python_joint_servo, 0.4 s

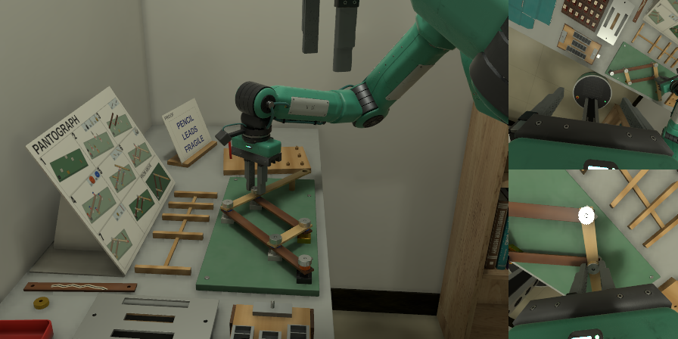R joints 13 40 -19 109 -137 105 171, 490 -352 850, 0 -1 -100, 60 -80 1, 23. L joints 91 26 -65 108 100 -114 85, 493 73 1237, 0 0 -100, 0 -100 0, 110. Torso joints 718. Base. Camera 723 699 1361, -20 -90 -40, -98 21 0
right.servo_j([0.228, 0.704, -0.332, 1.906, -2.392, 1.824, 2.977])
right.gripper.move(0.023)
left.servo_j([1.594, 0.451, -1.134, 1.889, 1.739, -1.988, 1.478])
left.gripper.move(0.110)
torso.move(0.718)
base.move(0.000, 0.000, 0.000)

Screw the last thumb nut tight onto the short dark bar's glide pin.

right.servo_j([0.205, 0.657, -0.281, 1.910, -2.435, 1.861, 3.033])
right.gripper.move(0.015)
left.servo_j([1.594, 0.451, -1.134, 1.890, 1.739, -1.987, 1.479])
